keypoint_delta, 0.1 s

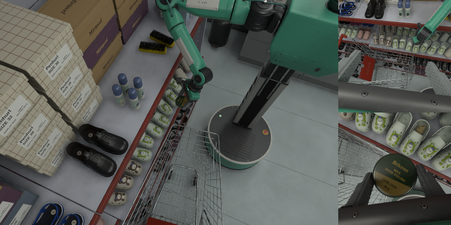R 81 1038 614, -40 91 -10, -22 1 98, 72. L 510 463 430, -81 58 4, 24 27 93, 110. Camera 2141, 1 89 47, 100 -1 0

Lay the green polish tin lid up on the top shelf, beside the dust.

R491446490494501512504499502 L500500499
